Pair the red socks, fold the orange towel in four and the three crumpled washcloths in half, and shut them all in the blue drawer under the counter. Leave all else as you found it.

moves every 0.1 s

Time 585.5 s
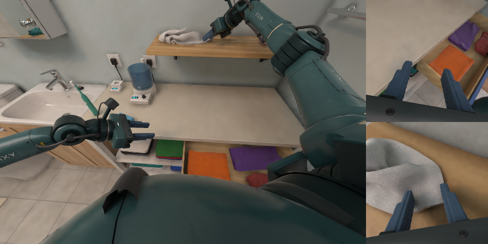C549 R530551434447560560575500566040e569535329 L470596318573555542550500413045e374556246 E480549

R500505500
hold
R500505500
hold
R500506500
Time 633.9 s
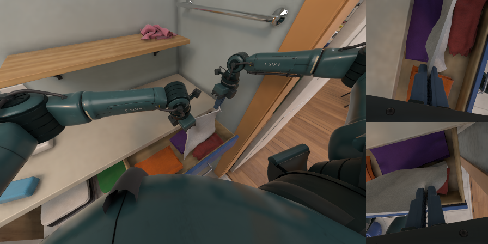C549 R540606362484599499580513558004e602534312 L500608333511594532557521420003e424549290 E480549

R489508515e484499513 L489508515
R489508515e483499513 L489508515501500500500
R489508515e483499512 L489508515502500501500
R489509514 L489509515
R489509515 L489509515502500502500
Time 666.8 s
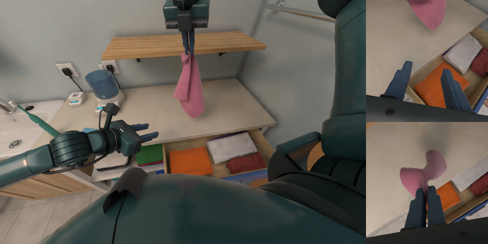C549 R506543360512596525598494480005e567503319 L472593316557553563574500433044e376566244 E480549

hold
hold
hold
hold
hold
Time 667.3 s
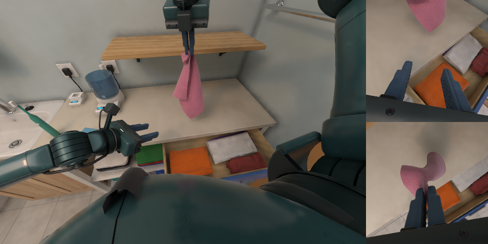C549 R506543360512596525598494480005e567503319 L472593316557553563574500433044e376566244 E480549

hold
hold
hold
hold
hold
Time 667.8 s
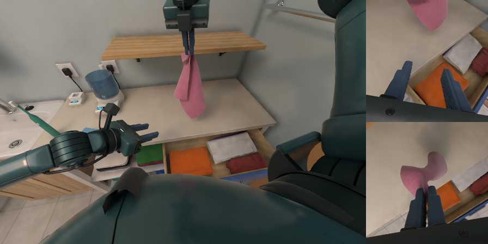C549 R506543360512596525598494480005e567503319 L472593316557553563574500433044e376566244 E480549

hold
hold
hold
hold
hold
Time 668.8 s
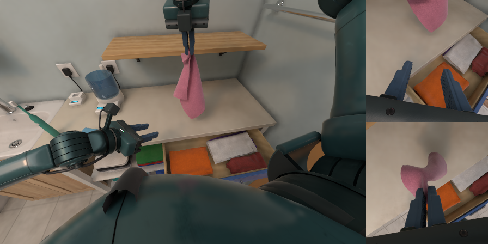C549 R506543360512596525598494480005e567503319 L472593316557553563574500433044e376566244 E480549

hold
hold
hold
hold
hold
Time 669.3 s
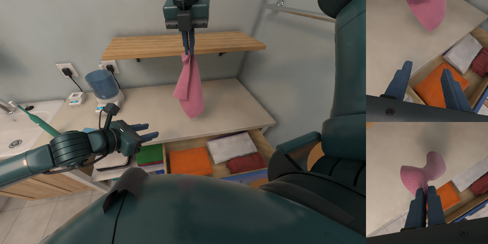C549 R506543360512596525598494480005e567503319 L472593316557553563574500433044e376566244 E480549

hold
hold
hold
hold
hold
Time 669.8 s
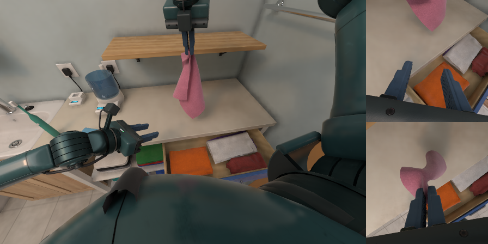C549 R506543360512596525598494480005e567503319 L472593316557553563574500433044e376566244 E480549

hold
hold
hold
hold
hold
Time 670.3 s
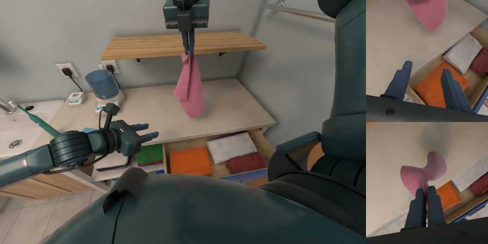C549 R506543360512596525598494480005e567503319 L472593316557553563574500433044e376566244 E480549

hold
hold
hold
hold
R499500500500502500500 L501499501
R499500500501505500500 L502498503500499500500
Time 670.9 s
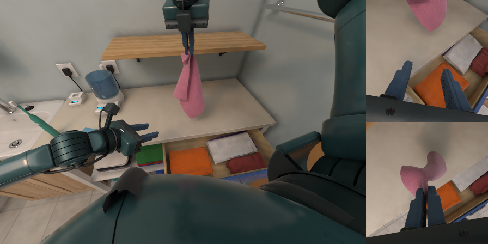C549 R505543360512596525597494478005e567503319 L472593316557553563574500433044e376566244 E480549

R499500499501508500500 L503497504
R500500498500510501500 L504497505501499499500
R500500498500510502500 L505496506501499499500
R499500498501511502500 L505496506501499499500
R499500498501511501500 L505496506501499500500e504500508
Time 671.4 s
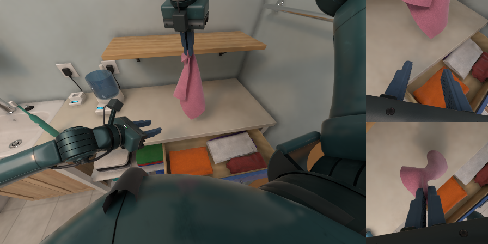C549 R505543359514596524592496460005e565502318 L475591319556551565576500435044e377567247 E480549

R499500498500511501500 L504496506501498500500e504499508
R499500499500511501500 L504496506
R499500499500511501500 L505496506501499499500
R498500498501511501500 L505496506501499499500
R498500498501511501500 L504496506
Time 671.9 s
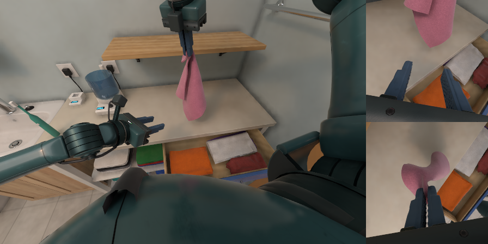C549 R504544358517596522582498443005e563501318 L477589322555550567577500436044e380568251 E480549

R499500498501511501500 L504496506501499499500
R500500498500511502500 L505496506501498499500
R499500498500511502500 L505497505
R499499498500511501500 L505496506501499500500
R499500498501511501500e496496497 L504496506501499500500
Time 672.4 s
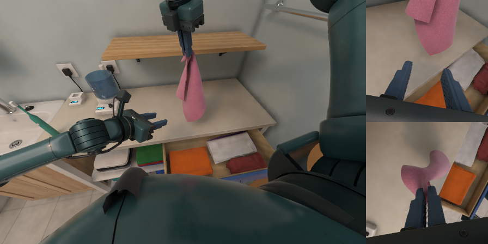C549 R504543357519596519570500428005e562501318 L479587325554549569579501438044e382569254 E480549

R499500498501511501500 L504496506501498499500
R499500498501511501500 L505496506
R499499498500511501500 L505496506
R498500498500510502500 L505496506501499500500
R498500498501511502500 L504496506501498499500
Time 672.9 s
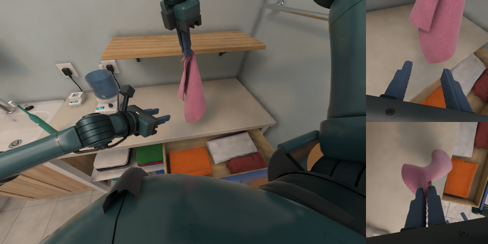C549 R503543356519597516555503416005e560499318 L482585328553547571580500440044e385569258 E480549

R499500498501511501500 L504496505
R499500498500511501500 L504496505501499499500
R499500499500511501500 L504497506
R499500499500511502500 L505497506501499500500
R499500498501511502500 L505496506501498500500
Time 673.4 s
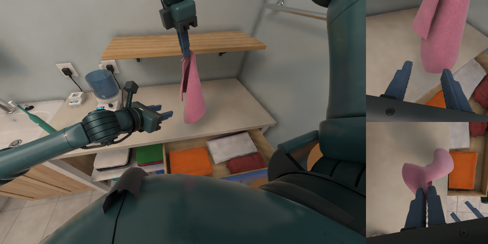C549 R503543355520597513537505407005e559499317 L484583331552546572581500442044e388570261 E480549

R499500498501511501500 L505496506
R498500498501510501500 L505496506501499499500e504497506
R498500498500510501500 L504496506501499499500e504497506
R499500498500510501500 L503497505
R499500498500509501500 L503497504500499500500
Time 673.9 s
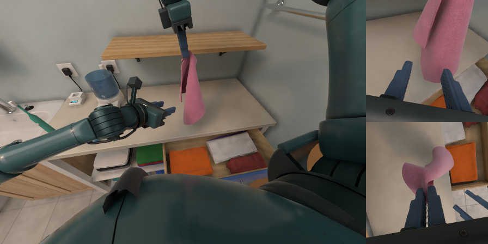C549 R502543354520597510519506402005e558498317 L486581334551544574582500443044e390570264 E480549

R499499499500506501500 L503498503
R500500499500504501500 L502499502
R500500500
R500500500500501500500
hold
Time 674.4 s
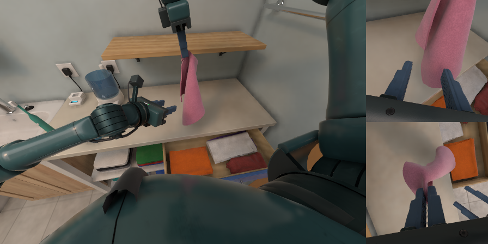C549 R502543354520598509514506401005e557498317 L487580335550544574583500444044e391569265 E480549

L500500500
hold
hold
hold
hold
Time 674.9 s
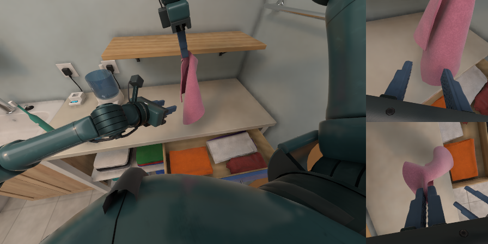C549 R502543354520598509514506401005e557498317 L487580335550544574583500444044e391569265 E480549

hold
hold
hold
hold
hold
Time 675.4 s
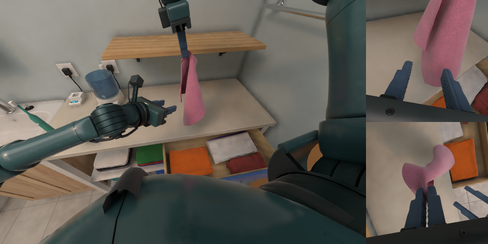C549 R502543354520598509514506401005e557498317 L487580335550544574583500444044e391569265 E480549

hold
hold
hold
hold
hold
hold
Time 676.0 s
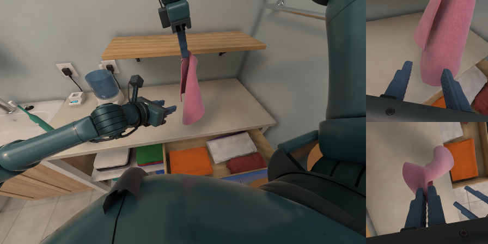C549 R502543354520598509514506401005e557498317 L487580335550544574583500444044e391569265 E480549

hold
hold
hold
hold
hold
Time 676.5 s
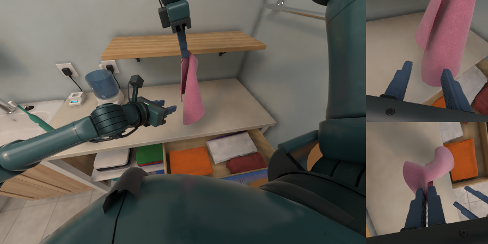C549 R502543354520598509514506401005e557498317 L487580335550544574583500444044e391569265 E480549

hold
hold
hold
hold
hold
hold
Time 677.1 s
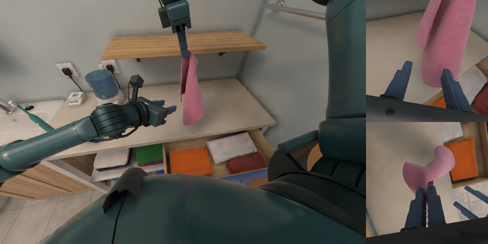C549 R502543354520598509514506401005e557498317 L487580335550544574583500444044e391569265 E480549

hold
hold
hold
hold
hold
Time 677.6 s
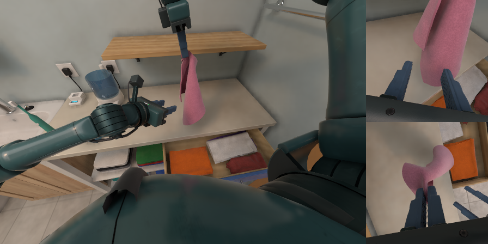C549 R502543354520598509514506401005e557498317 L487580335550544574583500444044e391569265 E480549

hold
hold
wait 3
L503501503501498499491
L507503506501496499500
L511506509500494500500
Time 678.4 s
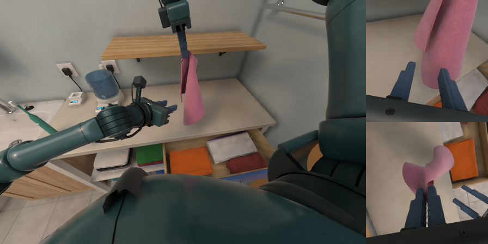C549 R502543354520598509514506401005e557498317 L489581337548544576585500447035e393571266 E480549

L512507512500493500492
L512508514500492500500
L511508515500491500500
L508506513500493500500e517501511
L509505510501495499500e508478516
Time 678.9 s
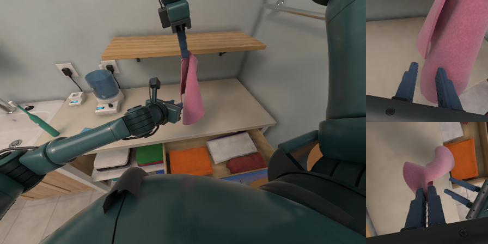C549 R502543354520598509514506401005e557498317 L494585344537544582591500459027e404576273 E480549

L508503510501495499500e502441526
L505505513500495500500e506429527
L503506518500496500500e511441520
L504507518500497500500e515469513
L505506518
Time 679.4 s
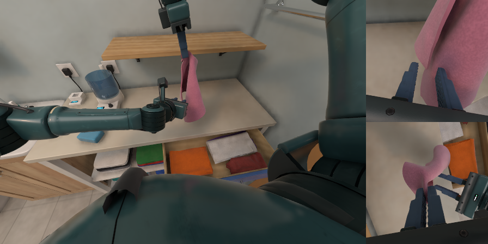C549 R502543354520598509514506401005e557498317 L498588352531543585594500465027e409550284 E480549

L504505517
L503504516
L502503512
L501503509
hold
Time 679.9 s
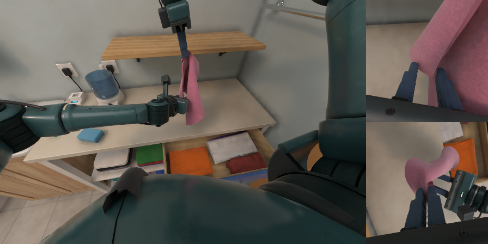C549 R502543354520598509514506401005e557498317 L499590358531543585594500465027e412551285 E480549

hold
L500500500
hold
hold
hold
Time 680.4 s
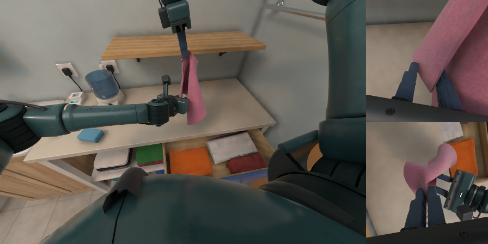C549 R502543354520598509514506401005e557498317 L499590359532543585594500465027e413552285 E480549

hold
hold
hold
hold
hold
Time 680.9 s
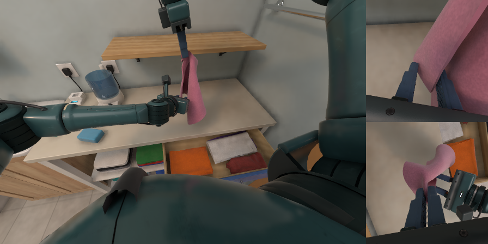C549 R502543354520598509514506401005e557498317 L499590359532543585594500465027e413552285 E480549

hold
hold
hold
hold
hold
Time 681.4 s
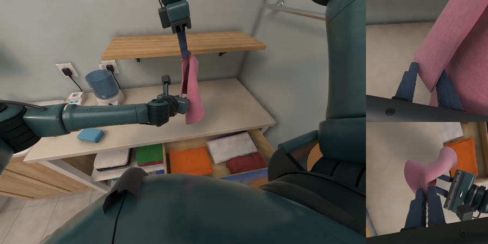C549 R502543354520598509514506401005e557498317 L499590359532543585594500465027e413552285 E480549

hold
hold
hold
hold
hold
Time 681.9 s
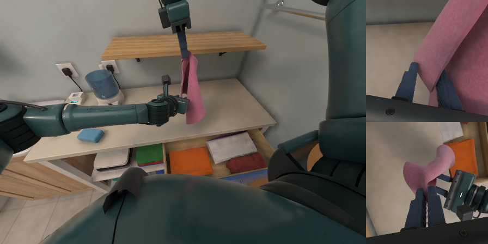C549 R502543354520598509514506401005e557498317 L499590359532543585594500465027e413552285 E480549

hold
hold
hold
hold
hold
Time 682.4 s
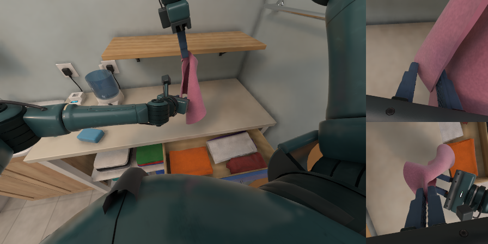C549 R502543354520598509514506401005e557498317 L499590359531543585594500465027e413552285 E480549

hold
hold
hold
hold
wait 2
L500500500500500500491
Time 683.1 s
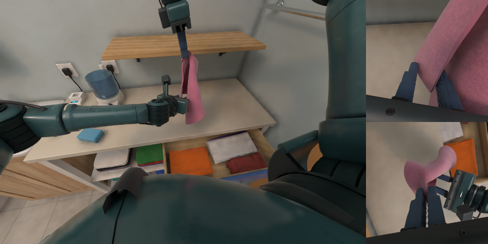C549 R502543354520598509514506401005e557498317 L499590359531543585594500465027e413552285 E480549

hold
hold
L500500500500500500492
hold
L500500500500500500496
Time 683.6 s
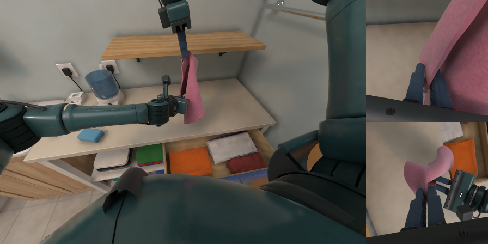C549 R502543354520598509514506401005e557498317 L499590359531543585594500465006e413552285 E480549

hold
L500500500500500500497
hold
hold
hold
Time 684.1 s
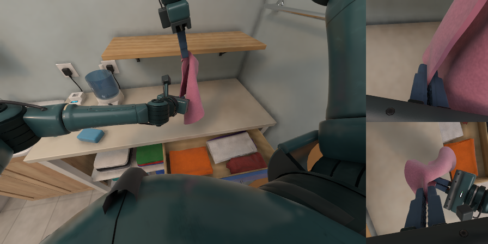C549 R502543354520598509514506401005e557498317 L499590359532543585594500465003e413552285 E480549

hold
hold
hold
hold
hold
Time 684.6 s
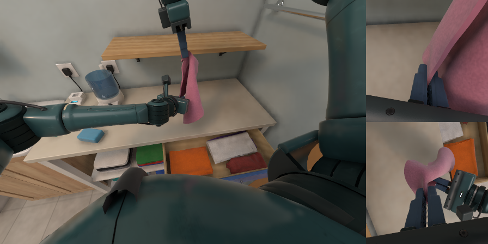C549 R502543354520598509514506401005e557498317 L499590359532543585594500465003e413552285 E480549

hold
hold
hold
hold
hold
R504500501501499502500 L497498498498502501500
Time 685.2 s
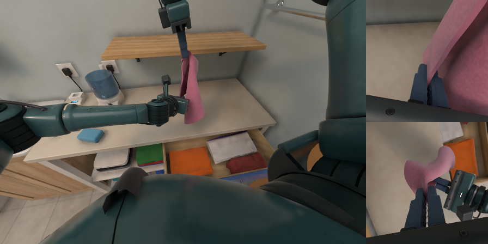C549 R502543354520598509514506401005e557498317 L499590358532543584594500465003e413552285 E480549

R508500501502498504500 L493496496496505502500
R512500502503497507500 L490494494494508504500
R515500502503496508500e517502499 L489493492492509504500e486468494
R516500503503495509500e533505495 L488492491491510505500
R515500502503495510500 L488491491491510505500
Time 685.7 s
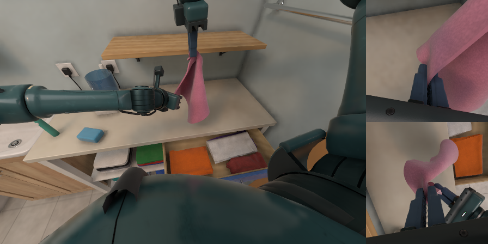C549 R509543355506599515520514403005e570500316 L493587355540556573587501452003e407539283 E480549

R514501502503495510500 L489490491491510505500
R513502501503495509500 L490491491491510505500
R512501501503495508500 L490490492492510505500
R511500500502495507500 L491489492492510505500
R511501499501494505500 L492488493492510506500
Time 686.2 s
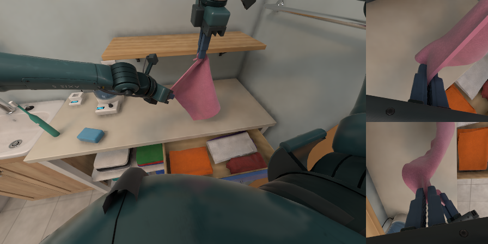C549 R515544355489598519526521406005e585506313 L488581351546568557578501437003e405520278 E480549

R511503498500493504500 L493487493493509507500
R511505498500493503500 L493488492493509508500
R511505498500493503500 L492487492493510507500
R511506497500493503500 L492486493493510507500
R511507497500493502500 L493486493493510507500
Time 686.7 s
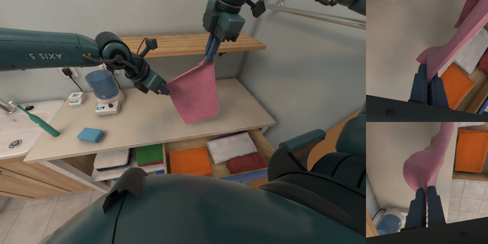C549 R521547354481597517537523410005e594511311 L484574347544580541566502425003e404516276 E480549

R510508497500493502500 L494485494493510508500
R509508496499493503500 L494484494493510508500
R507508496499493503500 L495483494493509508500
R505509496500493502500 L496483494494509507500
R503509496501492503500 L497483494495509508500
